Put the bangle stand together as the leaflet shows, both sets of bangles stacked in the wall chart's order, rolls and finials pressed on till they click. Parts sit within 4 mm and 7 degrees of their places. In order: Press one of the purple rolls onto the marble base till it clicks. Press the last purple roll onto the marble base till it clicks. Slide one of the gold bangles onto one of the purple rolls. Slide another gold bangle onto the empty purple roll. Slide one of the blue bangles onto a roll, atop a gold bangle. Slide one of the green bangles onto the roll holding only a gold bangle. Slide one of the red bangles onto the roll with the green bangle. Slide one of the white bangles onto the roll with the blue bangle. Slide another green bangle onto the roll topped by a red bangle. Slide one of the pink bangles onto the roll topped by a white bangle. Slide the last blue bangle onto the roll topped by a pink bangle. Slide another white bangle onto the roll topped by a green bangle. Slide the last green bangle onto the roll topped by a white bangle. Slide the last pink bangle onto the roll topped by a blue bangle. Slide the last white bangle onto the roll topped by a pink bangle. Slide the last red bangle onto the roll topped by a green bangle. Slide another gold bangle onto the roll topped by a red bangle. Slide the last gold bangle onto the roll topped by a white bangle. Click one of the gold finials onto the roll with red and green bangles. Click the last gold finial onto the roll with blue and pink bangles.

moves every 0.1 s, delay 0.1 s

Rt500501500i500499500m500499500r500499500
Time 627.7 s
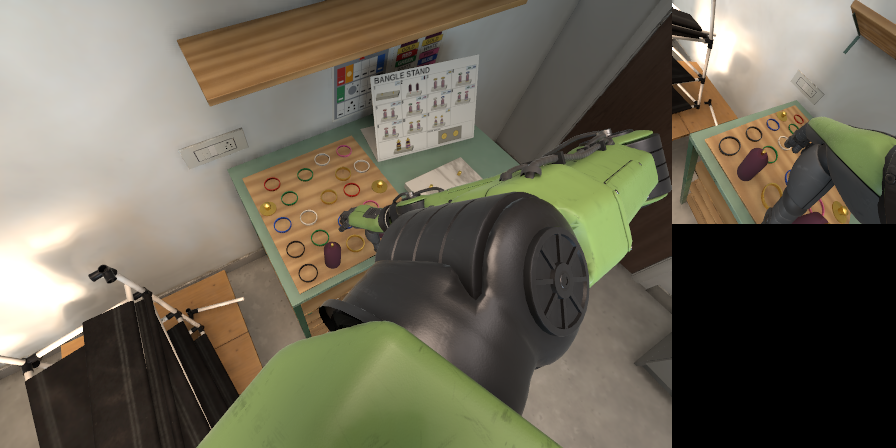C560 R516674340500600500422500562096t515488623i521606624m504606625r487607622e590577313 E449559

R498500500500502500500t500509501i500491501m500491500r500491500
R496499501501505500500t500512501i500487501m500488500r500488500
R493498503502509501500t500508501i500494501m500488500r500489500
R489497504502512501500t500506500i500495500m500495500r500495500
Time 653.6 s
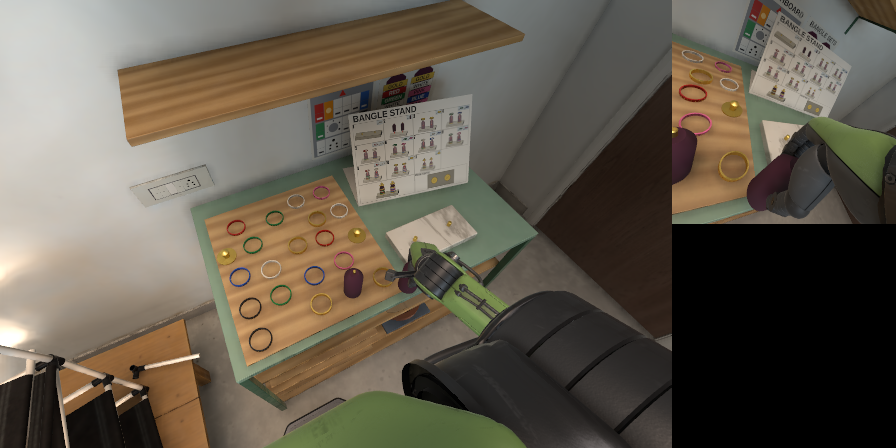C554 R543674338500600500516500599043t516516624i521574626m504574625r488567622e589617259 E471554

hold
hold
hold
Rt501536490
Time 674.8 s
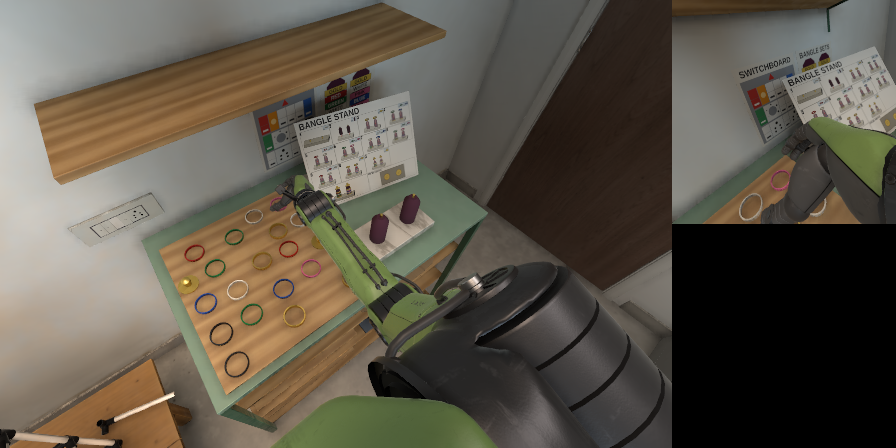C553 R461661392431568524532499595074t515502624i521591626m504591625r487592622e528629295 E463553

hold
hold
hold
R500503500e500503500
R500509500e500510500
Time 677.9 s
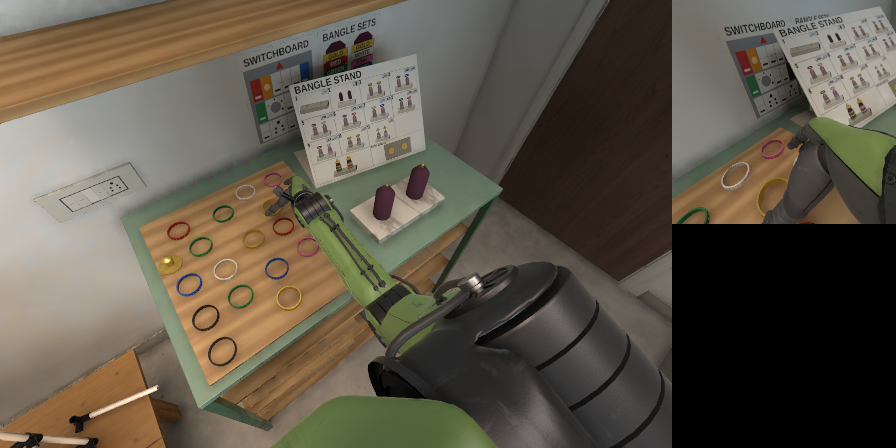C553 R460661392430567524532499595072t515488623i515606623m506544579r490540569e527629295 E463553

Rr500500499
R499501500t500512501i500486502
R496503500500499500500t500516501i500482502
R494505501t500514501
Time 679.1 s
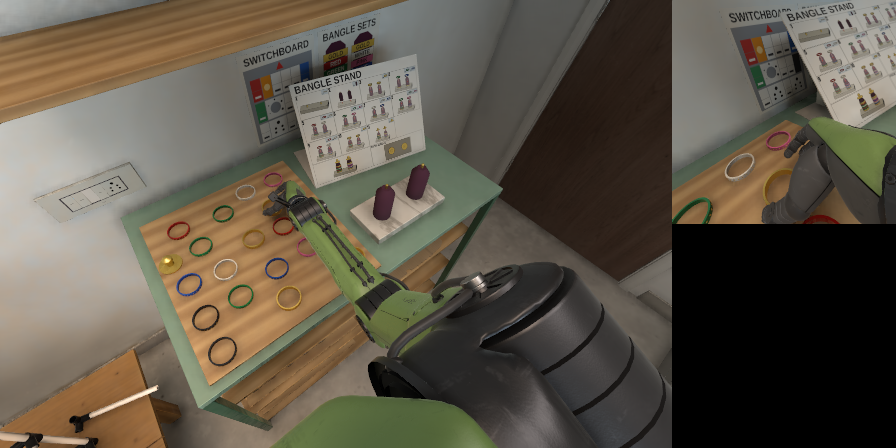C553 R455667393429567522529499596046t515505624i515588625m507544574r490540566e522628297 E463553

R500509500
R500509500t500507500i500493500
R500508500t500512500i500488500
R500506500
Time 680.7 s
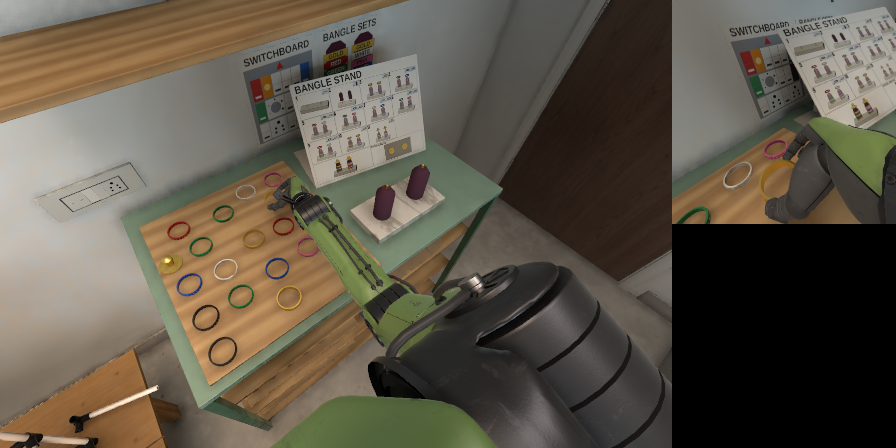C553 R461660392429565526530495595036t515512624i515581625m507544566r490540558e528629294 E463553

R546478493510500503500m500501498r499501499
R547479493510499503500
R547479493509497502500
R547478493507496502500r500501499
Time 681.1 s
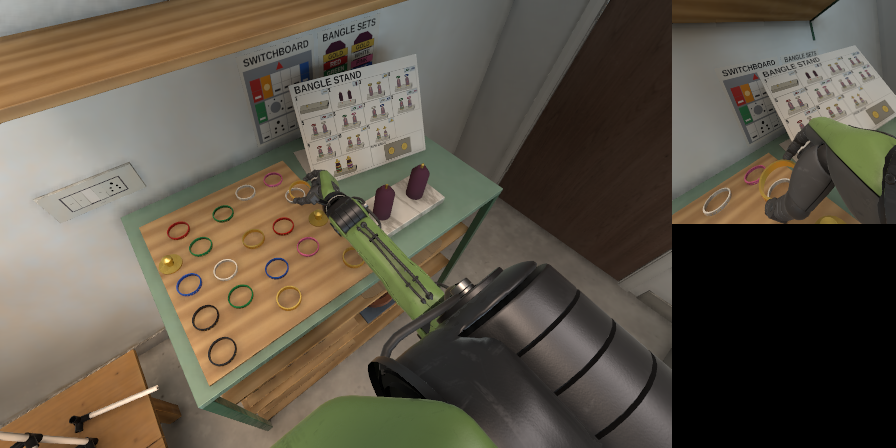C553 R480650390426558535531482593036t515512624i515581625m506545563r490542557e551629290 E463553

R546478495505494502500
R545480496504493501500
R543482498501491500500
R539484500499491499500
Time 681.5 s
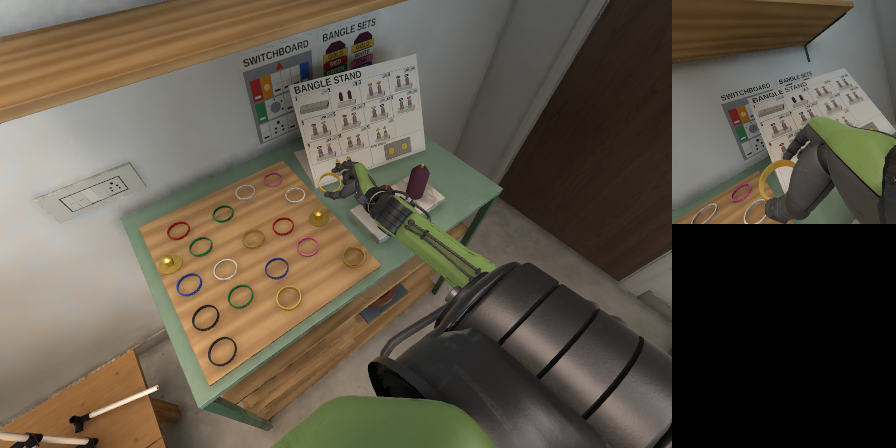C553 R500641388423553534523475594036t515512624i515581625m506545563r490543556e578616291 E463553

R537486502497490498500
R535486503495489497500
R534488503493489496500
R534491503491489495500
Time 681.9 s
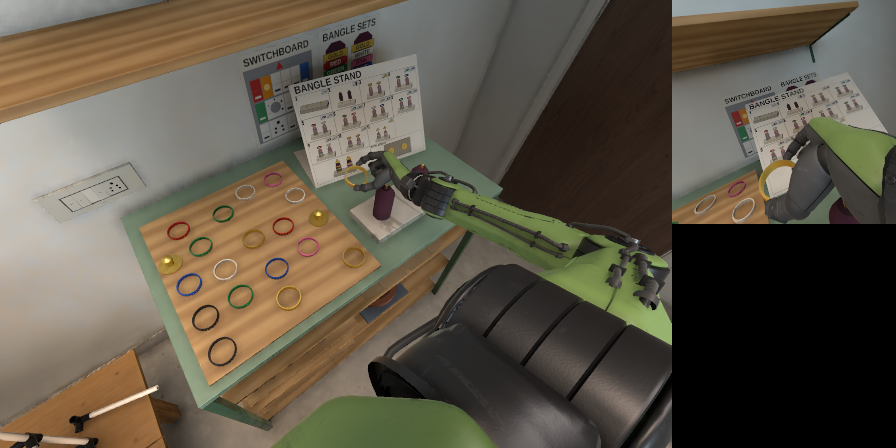C553 R517634388420557520508478597036t515511624i515581625m506545563r490543556e595591299 E463553

R534498501489490493500
R531507496488493493500
R522514494489499494500
R511517495494507497500
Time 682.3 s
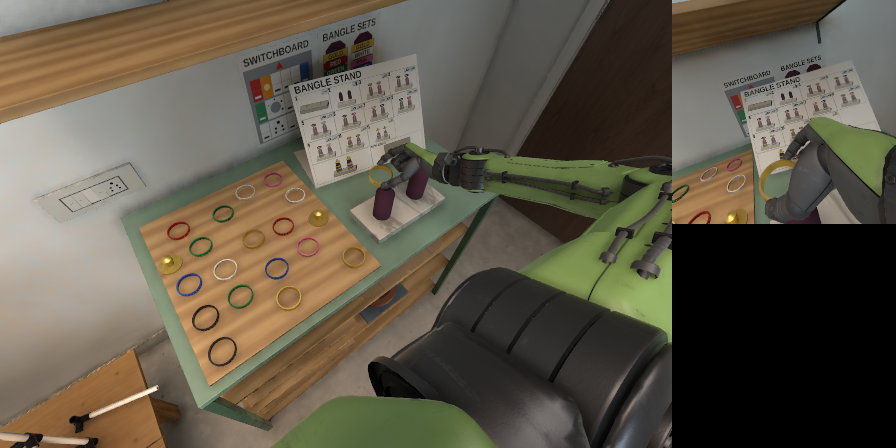C553 R531634387424565499493494600036t515512624i515581625m506545563r490543556e599569307 E463553

R503516497498511499500
R500512498500510500500
R499507499500507500500
R499503500
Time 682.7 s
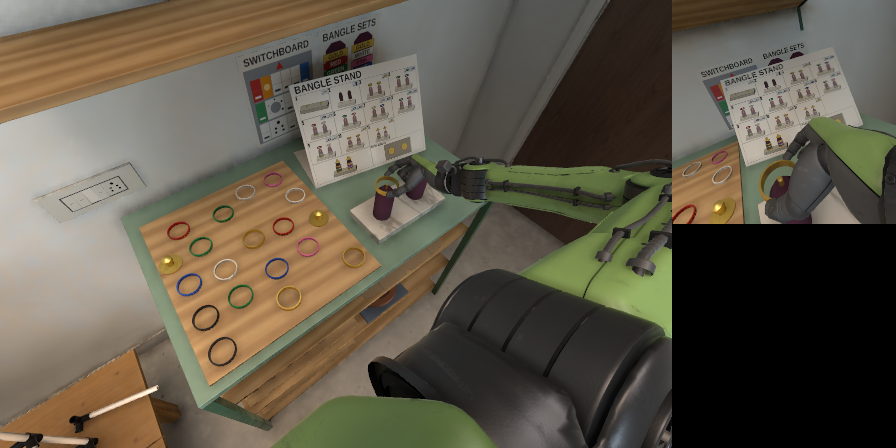C553 R534641386426567504505499600036t515512624i515581625m506545563r490543556e600571306 E463553

hold
R500500500
hold
R500501500500501499500t502511499
R499504500500504499500
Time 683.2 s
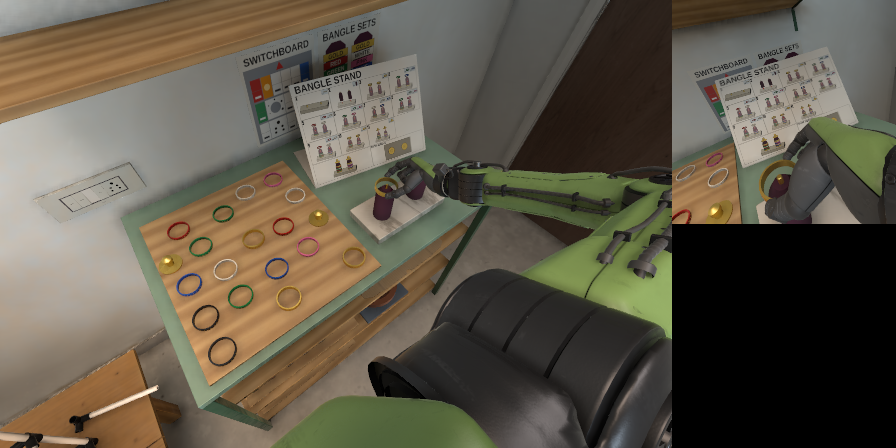C553 R534642386426567506508499600036t515512624i515581625m506545563r490543556e600572305 E463553

R499507499500506500500
R500508499500508500500
R500509499501509500500
R499508498501508500500
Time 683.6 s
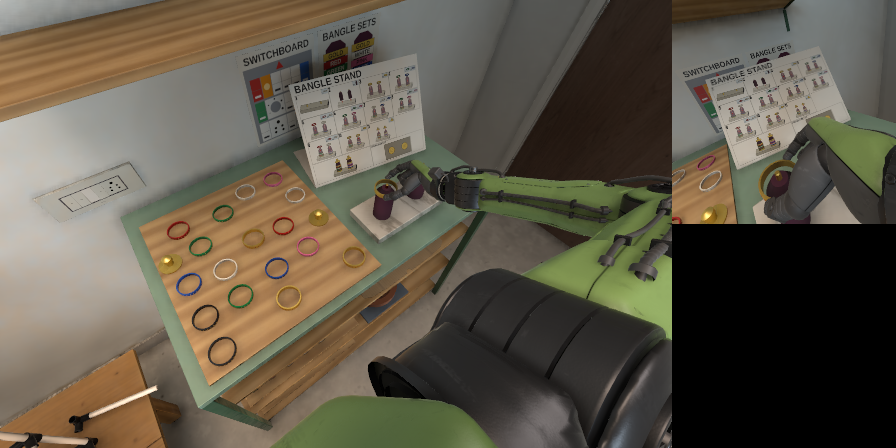C553 R534644386427567512516499599036t516512624i515581625m506545563r490543556e601576303 E463553

R500508498500508500500
R500508499500508500500
R500510499500508500500
R499512499501508500500
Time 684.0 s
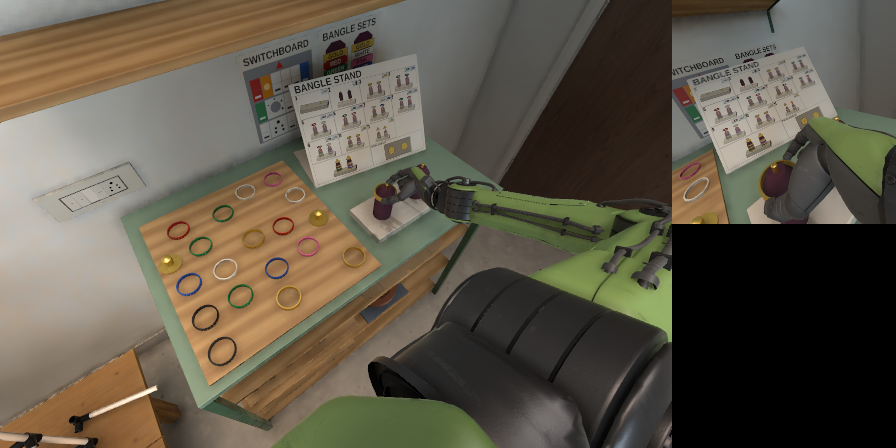C553 R534648385429567522528499596036t516511624i515581625m506545563r490543556e600583299 E463553

R499515499500508500500
R499518499500507500500
R499520499500505500500
R499520500500504500500
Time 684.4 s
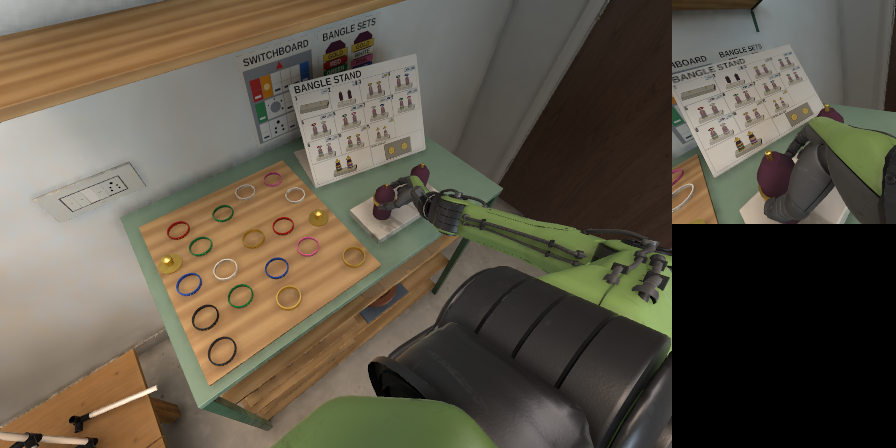C553 R534654385432567530539499592036t516511624i515581625m506545563r490543556e597594294 E463553

R499519500500503500500
R499519500500502500500
R499517500
R499514500500501500500
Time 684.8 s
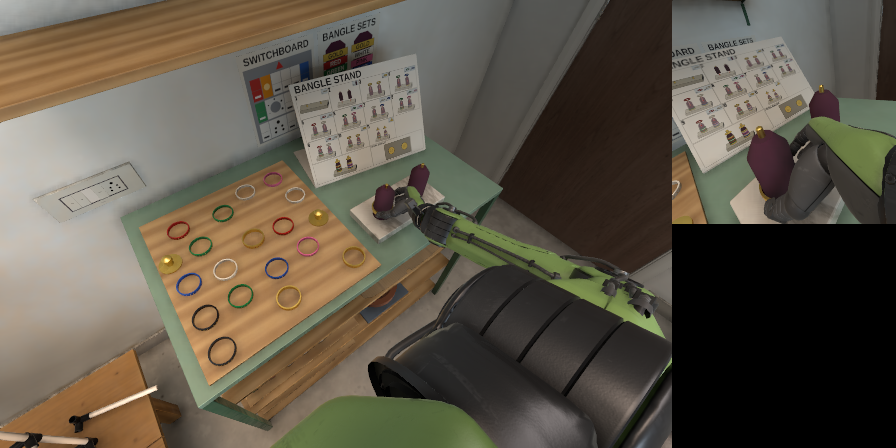C553 R534663385433567533543499590037t516511624i515581625m506545563r490543556e592604290 E463553

R500510500t500506500i500494500
Rt500501500i500499500
Rt500499500i500501500
Rt500497500i500503500
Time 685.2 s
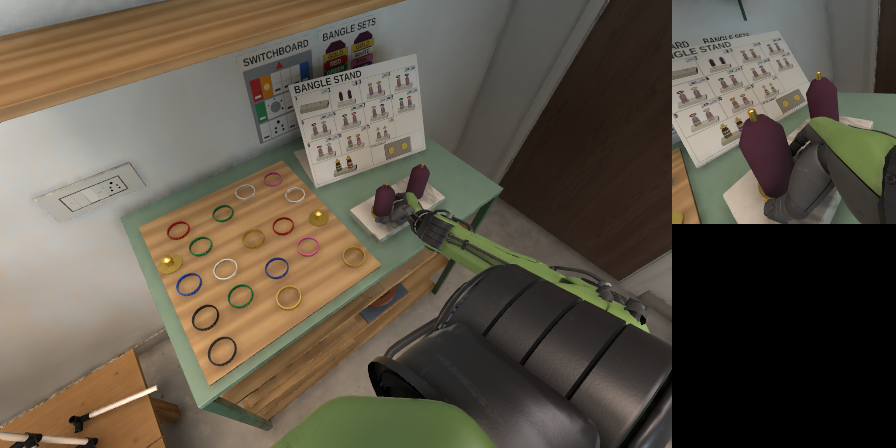C553 R534667385434567533544499590038t516510624i515581625m506545563r490543556e589608288 E463553

Rt500496500i500504500
Rt500494500i500507500m500499502r500499502
Rt500494500i500507500m500499506r500499505
Rr500497506
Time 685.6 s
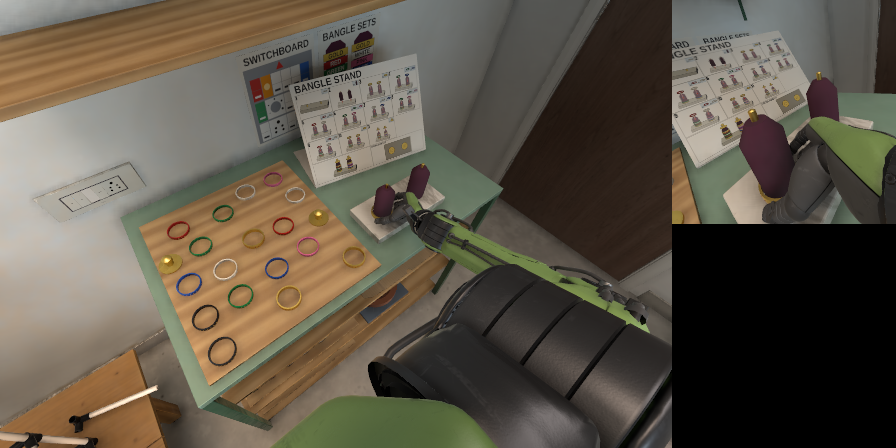C553 R534667385434567533544499590046t515505624i515588625m507544564r490542557e589608288 E463553

Rm500500506r500498506
Rm500500506r500499505
hold
hold
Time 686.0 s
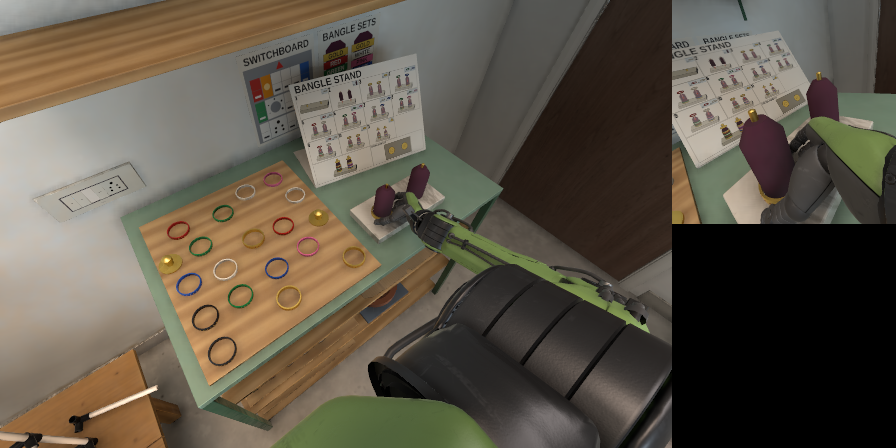C553 R534667385434567533544499590050t515502624i515591625m507543572r490540565e589608288 E463553

R500491500500499500500m500500501r500500501
R500480500500498500500
R501468500500496500500
R501461500500492500500
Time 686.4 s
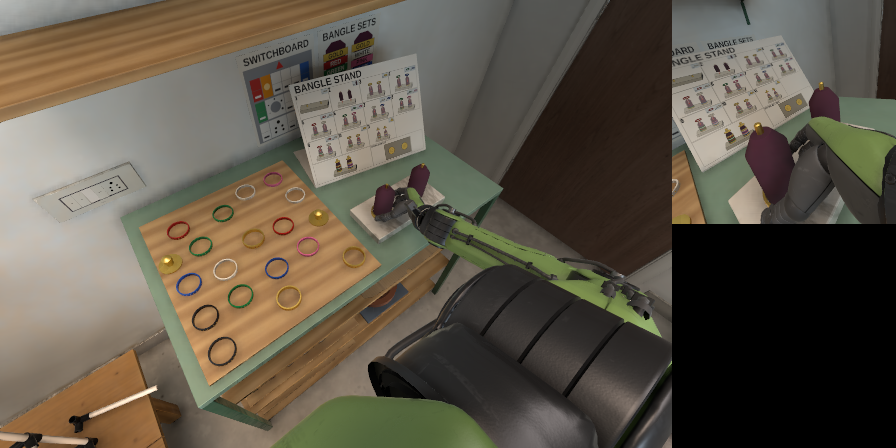C553 R534661385433567532542499591050t515502624i515591625m506544574r490540566e592604289 E463553

R500463500500487500500
R500470501500483500500
R500476502500481500500
R500478502500481500500
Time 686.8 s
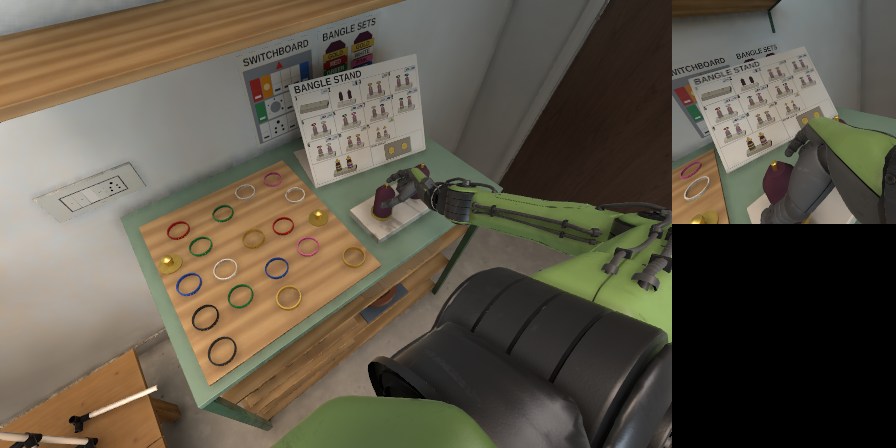C553 R534647385428567518523499597050t515502624i515591625m506544574r490540566e600583299 E463553

R500478502500481500500
R502478502500481500500
R511481500499481501500
R522485497498481502500
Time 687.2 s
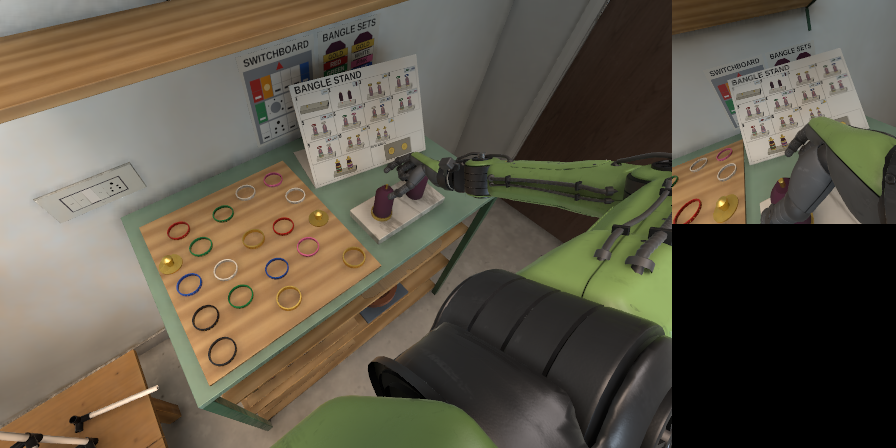C553 R535638385426567497495499600050t515502624i515591625m506544574r490540566e600569307 E463553

R529491489497482503500
R529495479497482504500
R519501467496481504500
R507506459495482504500
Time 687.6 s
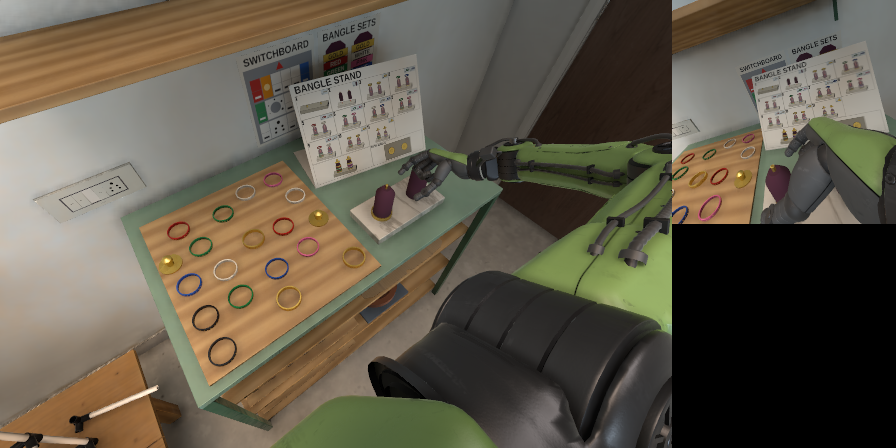C553 R547634378427563474468502595050t515502624i515591625m506544574r490540566e599564310 E463553

R493510455494483503500
R482511453494485503500
R470509457495488503500
R463509462497492503500
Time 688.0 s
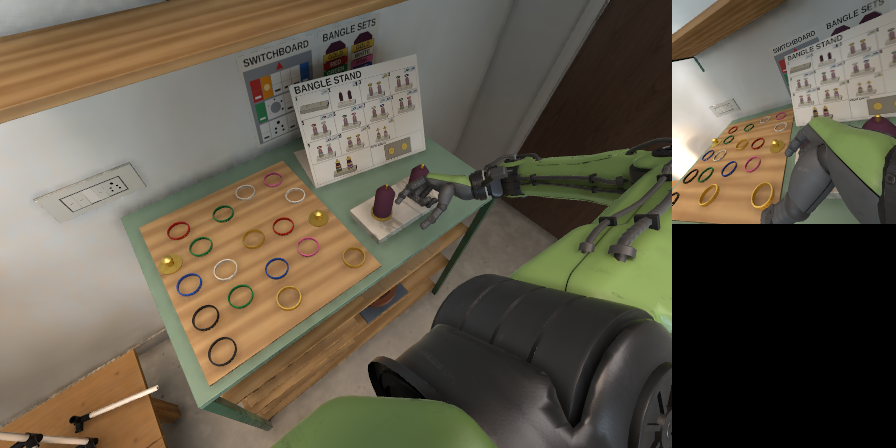C553 R543639358432557453447507584050t515502624i515591625m506544574r490540566e600564309 E463553

R465518466501499501500
R471529468504506498500
R475535468506511496500
R477535469507515495500
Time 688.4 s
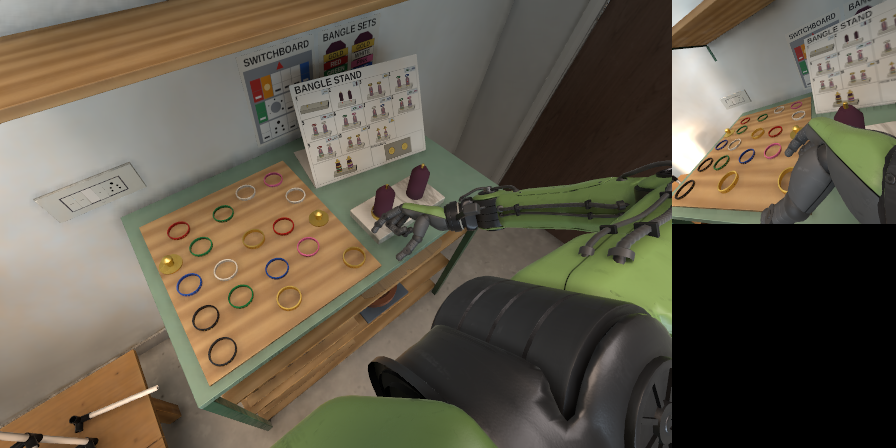C553 R529648344432558456448505586050t515502624i515591625m506544574r490540566e602568304 E463553

R476529471507516495500
R477521474505515496500
R482513481503511497500
R488507488502507497500
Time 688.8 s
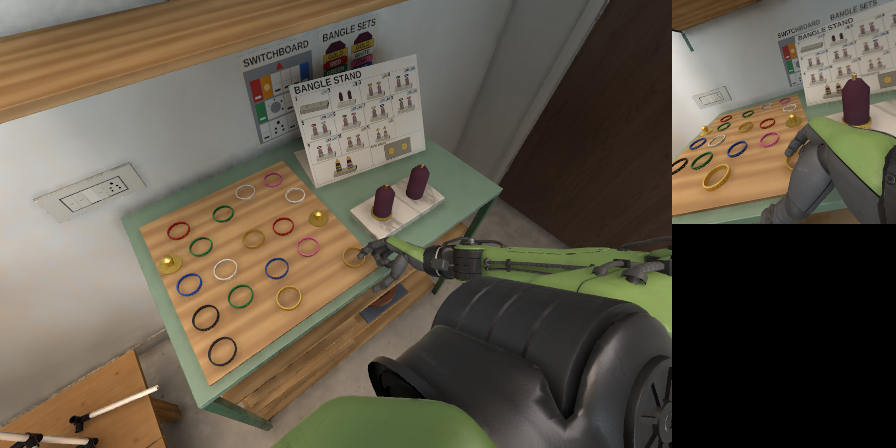C553 R519659332428565477469500595050t515502624i515591625m506544574r490540566e606583287 E463553

R494503495501504498500
hold
hold
hold
B500500505
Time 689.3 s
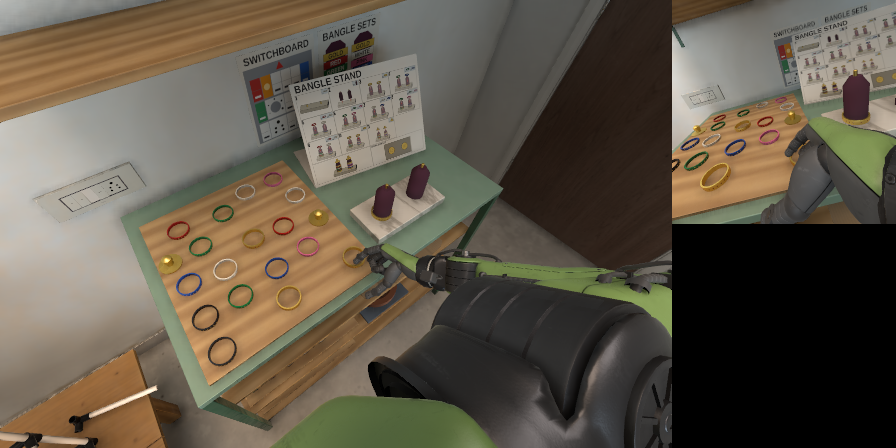C553 R517660330428567481474499596050t515502624i515591625m506544574r490540566e606587281 E463553

B500500517
B500500534
R499499500 B500500549
B500500561
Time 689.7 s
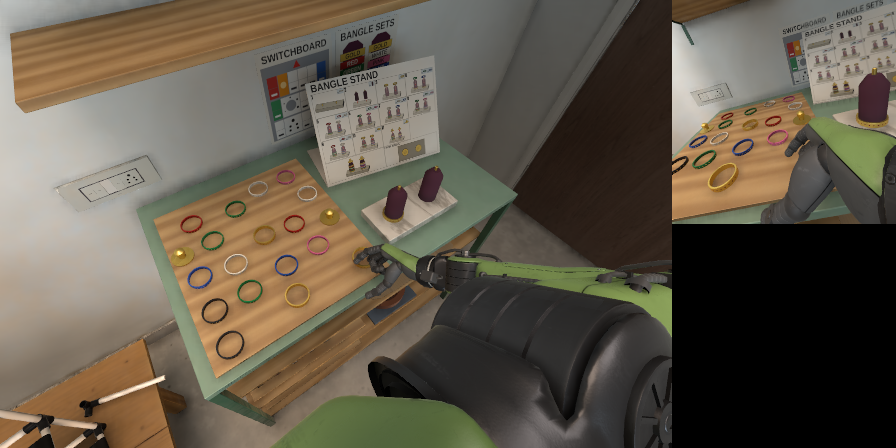C553 R516660331428567481474499596050t515502624i515591625m506544574r490540566e607587280 E463553

B500500566
R499500499 B500500567
B500500561
B500500551
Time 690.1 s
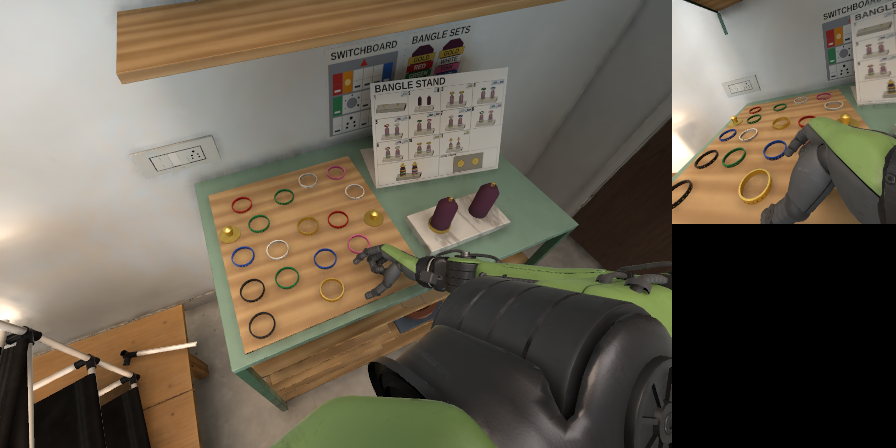C553 R516660330428567481474499596050t515502624i515591625m506544574r490540566e607587278 E463553

B500500536
B500500519
R501500500
hold
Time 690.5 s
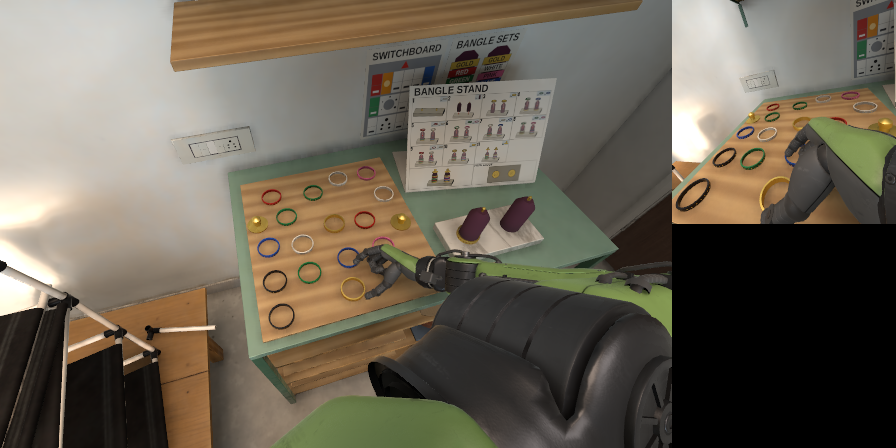C553 R517660330428567481474499596050t515502624i515591625m506544574r490540566e606587281 E463553

hold
hold
hold
R498502499500503500500t499501500
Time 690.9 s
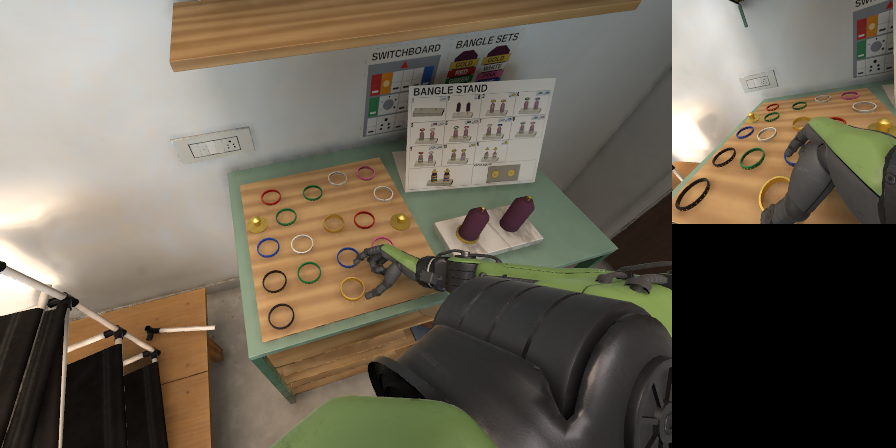C553 R517660330428567481474499596050t515502624i515591625m506544574r490540566e606587281 E463553

R496505498500506500500t500505500i501495500r500500499
R493508497500510500500t500503500i501497500r501500500
R490512496500513500500t500504500i500496500
R491517496500513500500t499500500i500501500r500500501
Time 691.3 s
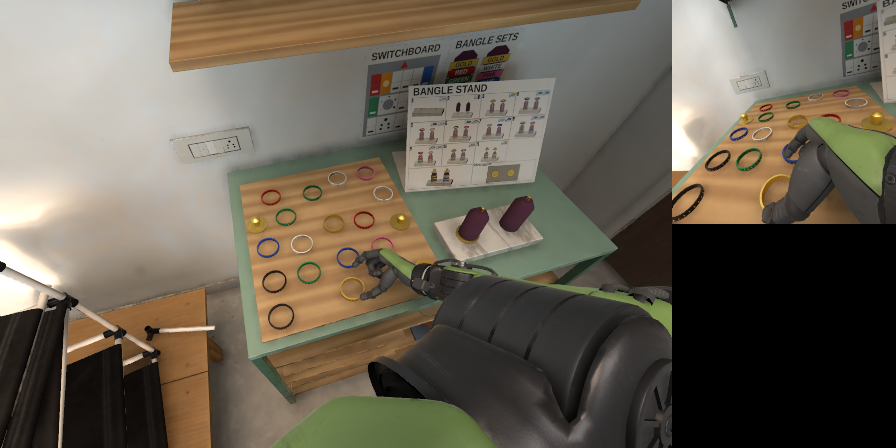C553 R514663330427567489485499599045t515505624i516588625m506544574r490540566e604593275 E463553

R494520497500511500500t500504500i500496500
R496519499500508500500t500511500i500489500
R498515499500505500500t500504500i500496500r500500499
R500509499t500501500i500498500r500501500
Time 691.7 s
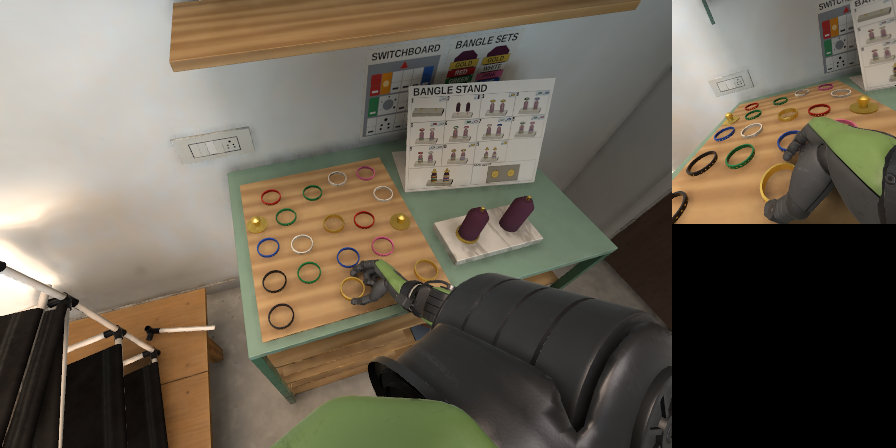C553 R512671329425567500500499600035t515512624i515581626m506544574r490540566e597606261 E463553

Rt499501500i500496500
Rt499506500i500490500m500500498r500500498
Rt499510499i501488499m500500497r500500497
R500500500m500500497r500500497
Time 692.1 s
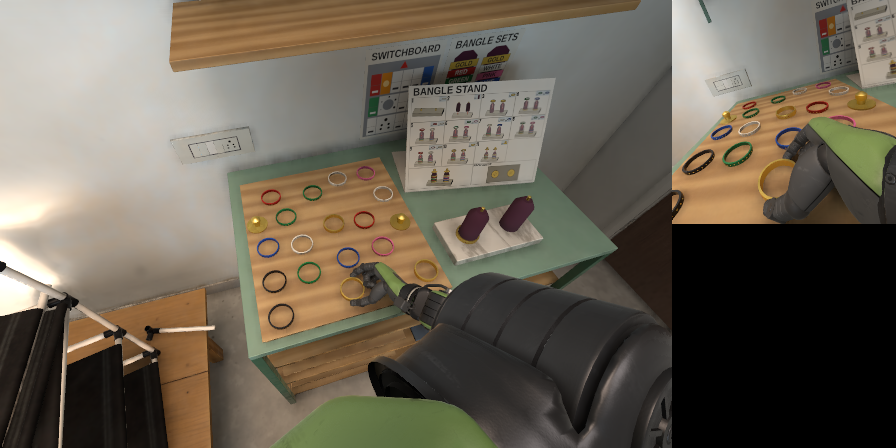C553 R512672329426567501501499600037t516510625i515581626m506544573r490541565e595608259 E463553

R500495501500499500500t499511499m500500497r500500497
R500489502500497500500t498510499m500500497r500500497
R500481504501493500500t500511499m500500497r500500497
R501478507502490501500
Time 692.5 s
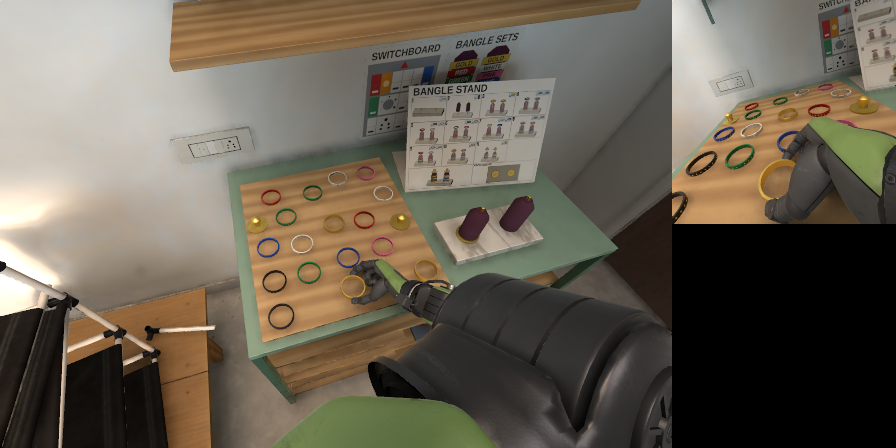C553 R512669329426567499498499600036t514511624i516580626m507544569r490541561e597606261 E463553

R505482513505487502500m500500497r500501497
R510489519509485504500
R515495519512486505500m500500497r500501498
R519499517513487505500
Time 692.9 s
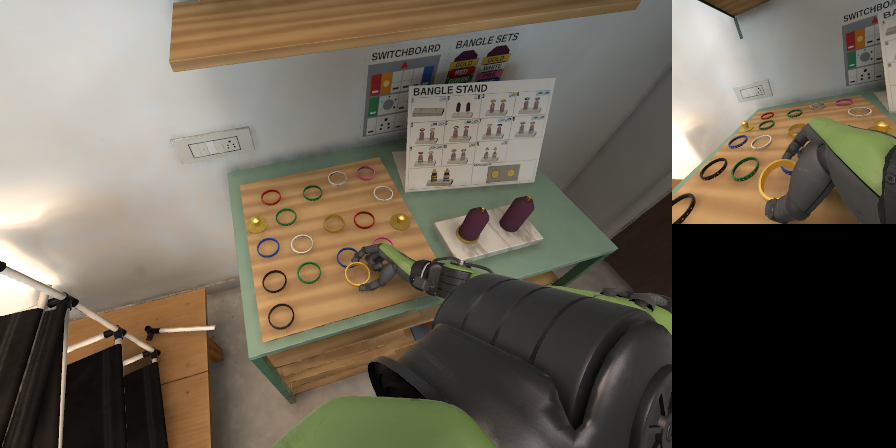C553 R515663335424565491478488597036t514511624i516580626m507544565r490542558e602597274 E463553

R522500514514488505500m500501498r500501498
R525499512515489506500
R527498510516490506500
R528496508516491506500
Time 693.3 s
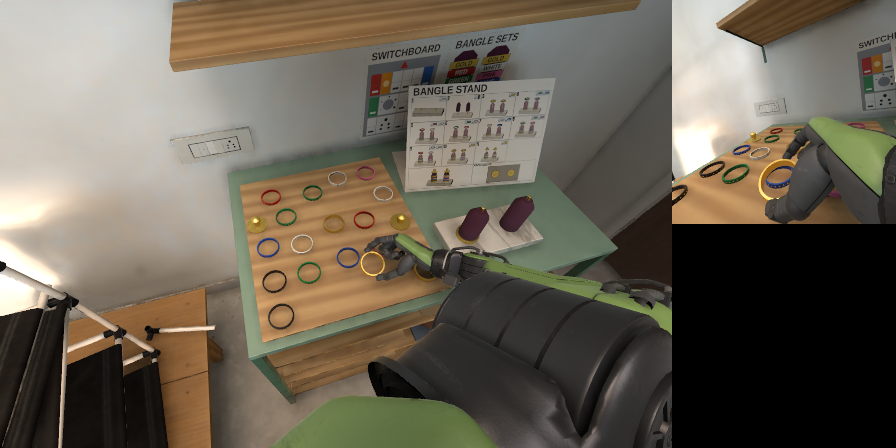C553 R525662341421561490464466587036t514511624i516580626m507545563r490543556e601596279 E463553

R529494506516491505500
R530492505517492505500
R531491504517493505500t502510500i500490499
R532489503518494505500
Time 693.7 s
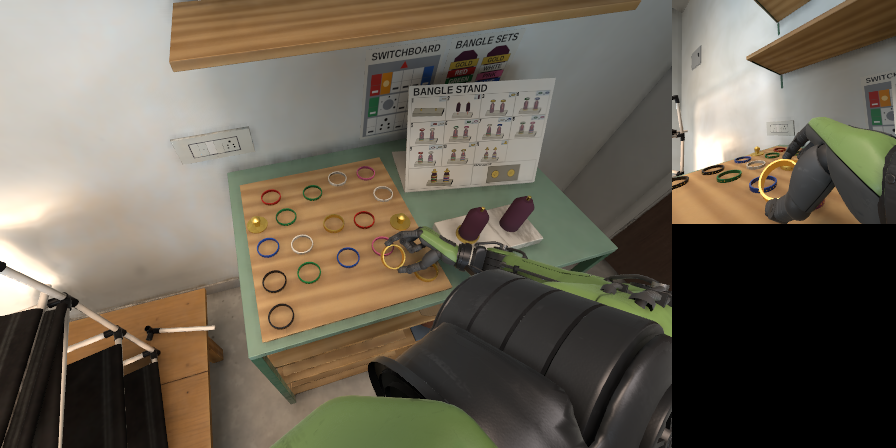C553 R538659345417556495457443570036t514511624i516580626m507545563r490543555e599598282 E463553

R535487503518494504500
R538484502517494504500
R542479503514495503500
R545475505510495503500
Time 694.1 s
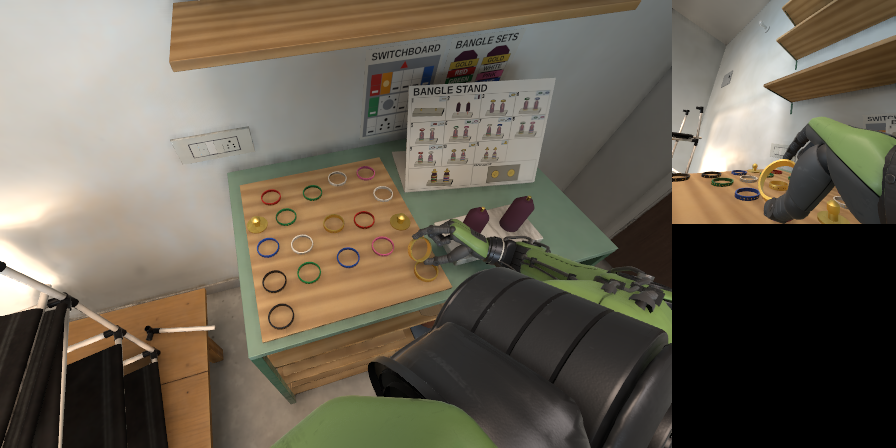C553 R554653346414552502456425549037t516511625i515580625m507545563r490543555e597599286 E463553

R545471510501497501500
R543469515493500500500
R541469517487503499500
R539471517483505498500
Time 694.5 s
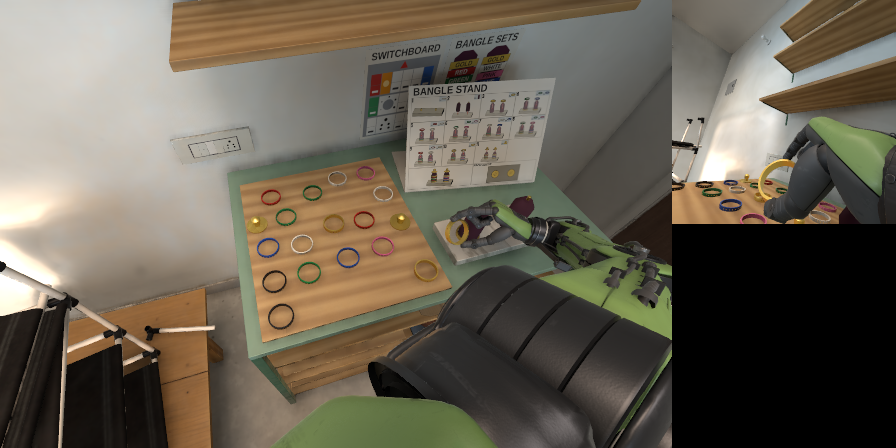C553 R574641351414551499455425549037t516511625i515580625m507545563r490543555e596595294 E463553

R535477516482508497500
R530484516483510496500t500511499
R527489515485511496500
R525492515486512497500
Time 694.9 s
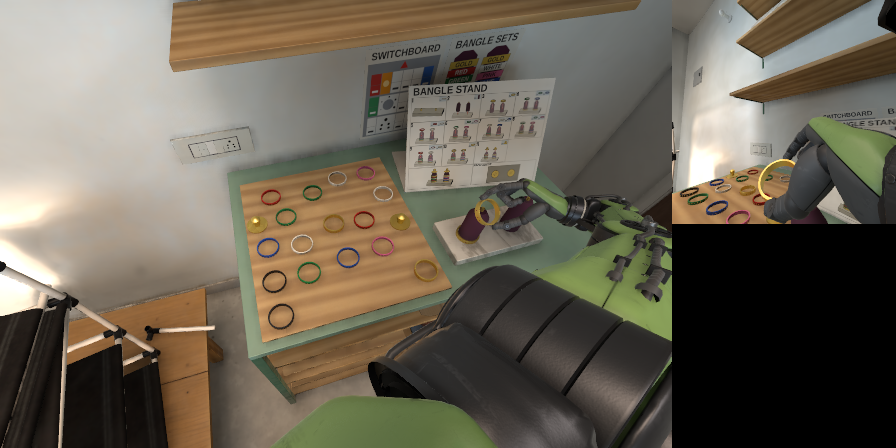C553 R589632358416555496459443571037t515511625i515580625m507545563r490543555e597589300 E463553

R524495515486513497500
R524496515486513496500
R524497514487514496500
R523497514487514497500
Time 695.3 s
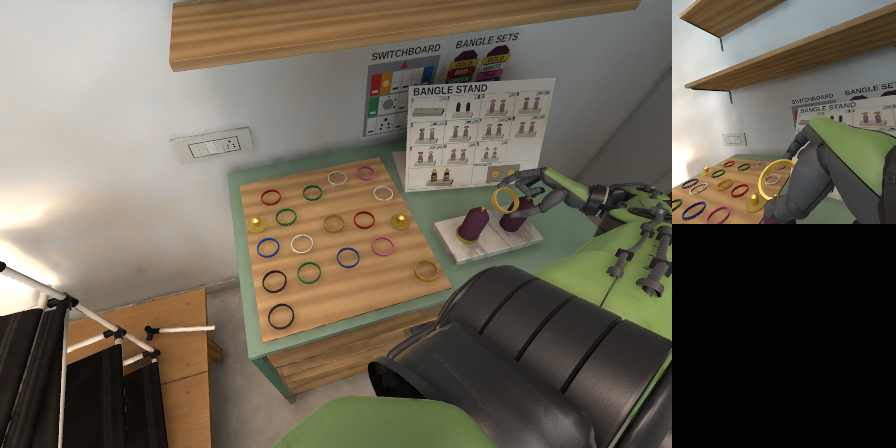C553 R599630364419559500472461588037t515511624i515580625m507545563r490543555e598584302 E463553

R523498513487514497500
R523499513488515497500
R522500513489515497500
R522501512489515497500
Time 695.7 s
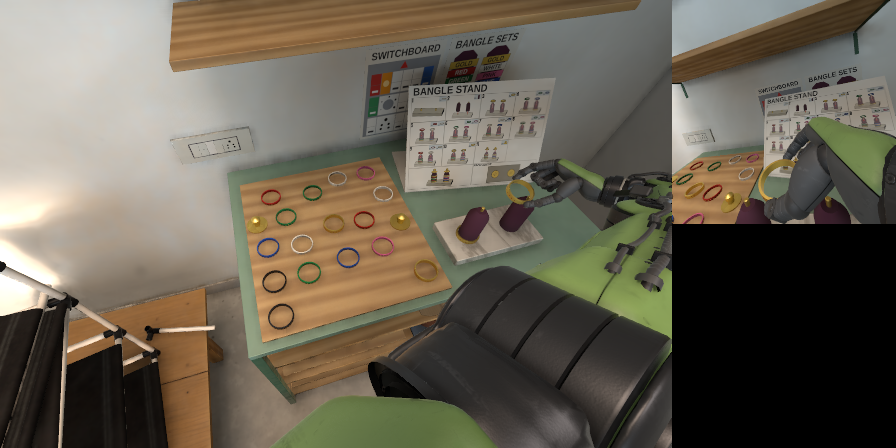C553 R609629370422563506492480598036t515511624i515580625m507545563r490543555e599581302 E463553

R523503510489516498500
R523507508490517499500
R519517505492516499500
R514525502494514499500
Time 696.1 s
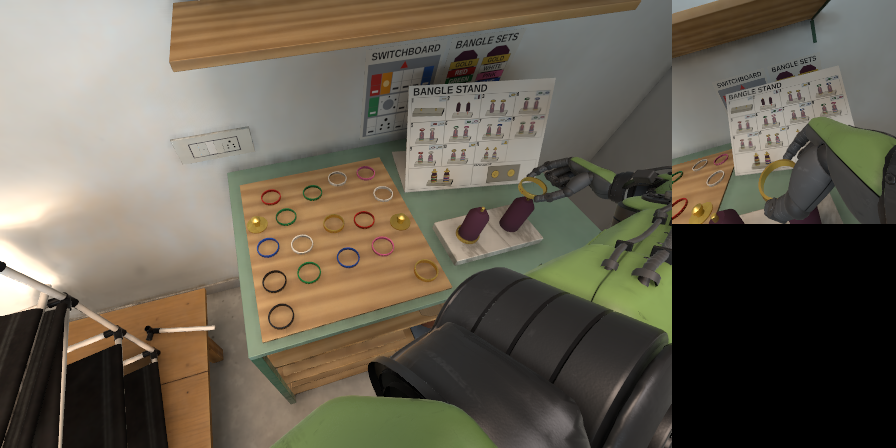C553 R619632375426566514515495599036t515511624i515580625m507545563r490543555e600578302 E463553

R507525500497511500500t499511499
R502520500499507500500
R500511500
hold
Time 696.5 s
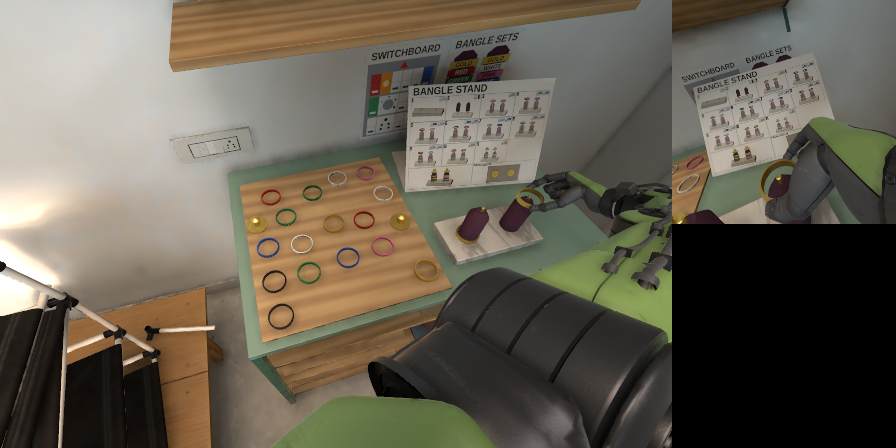C553 R622642375429567521528500596036t514511624i515580625m507545563r490543555e600582300 E463553

R500500500
hold
R499501500500500500500
R498504501500501500500
R498508501500502500500
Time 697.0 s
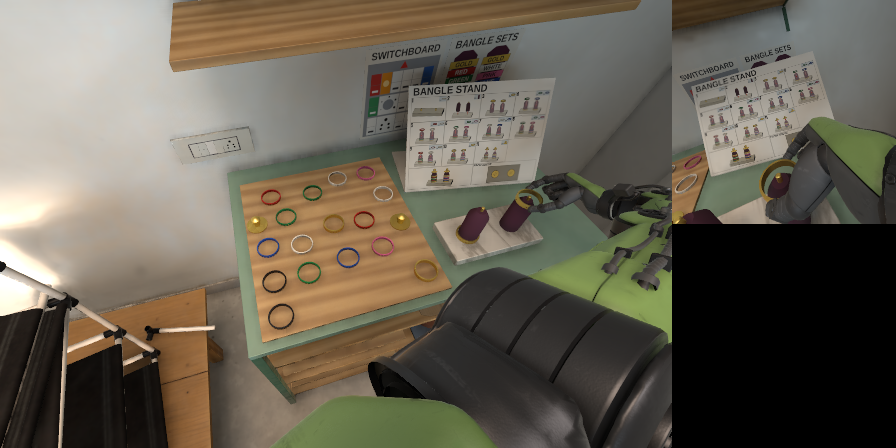C553 R622642375429567522529499596036t514511624i515580625m507545563r490543555e600582299 E463553

R498510501500503500500
R499510500500503500500t502510499
R499509500500502500500
R500509499500503500500
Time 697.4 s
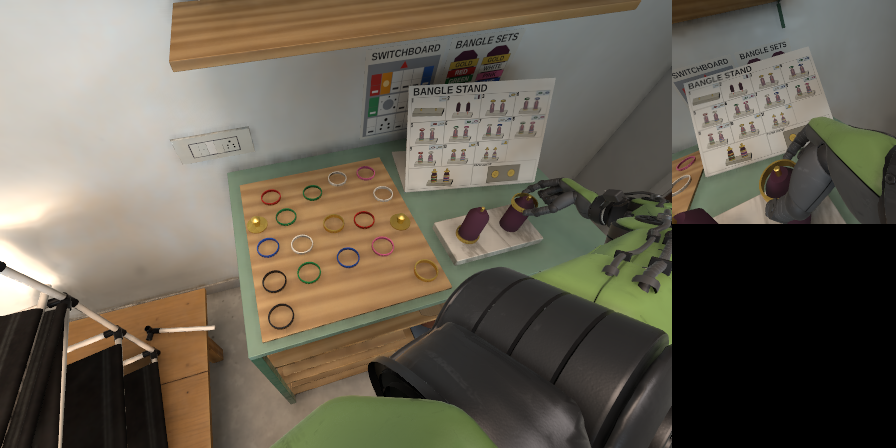C553 R621647376430567524532500595037t514511624i515580625m507545563r490543555e600584298 E463553

R500510499500503500500
R500512500500504500500
R499515500500505500500
R499519499500506500500
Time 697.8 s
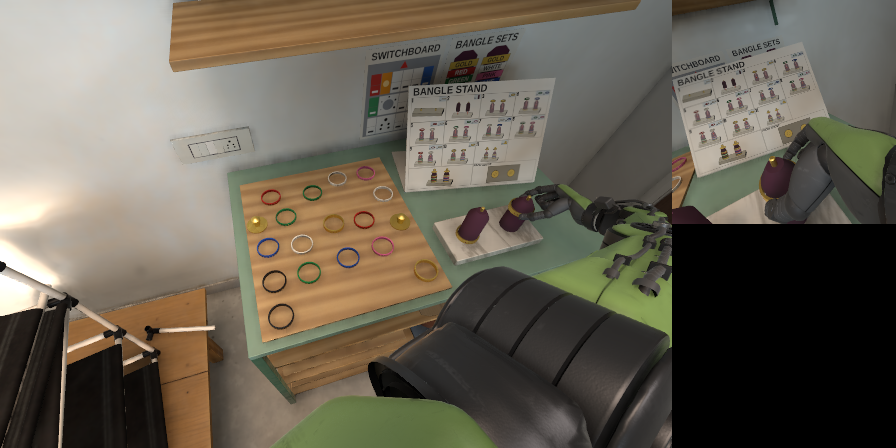C553 R621651376431567528538500593037t515511624i515580625m507545563r490543555e599587297 E463553

R499521499500507499500
R499521500500507499500
R499521499500508500500
R499521499501508500500
